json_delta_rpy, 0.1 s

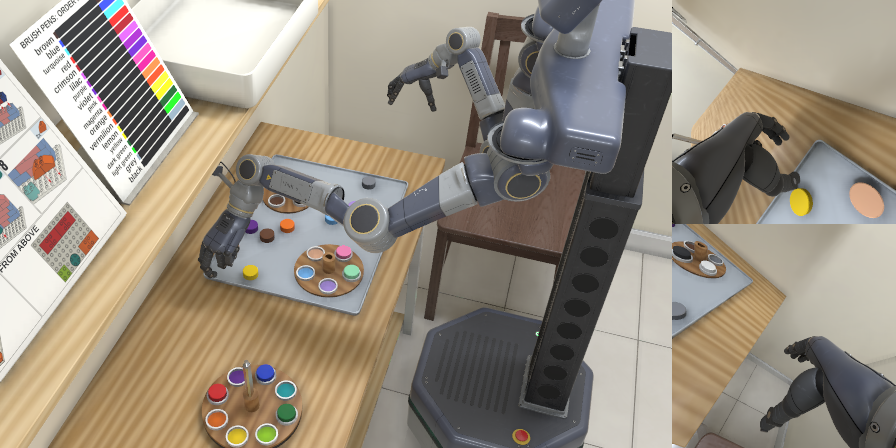R 402 -342 118, 0 0 -100, 100 0 0, 96, tips 15 -12 123, 21 106 124, 4 106 125, -13 107 122, -28 104 102. L 674 322 72, 0 0 -100, -39 -92 0, 51, tips 15 -14 124, 24 -80 125, 6 -80 125, -10 -40 66, -21 -39 60. Base. Camera 63 1384 1357, 22 -68 -70, -95 -31 0

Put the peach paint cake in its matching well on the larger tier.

{"left": {"position": {"x": 5.7, "y": -21.4, "z": -0.6}, "rotation": {"roll": 0.0, "pitch": 0.1, "yaw": -1.7}, "grip": 0.54}}
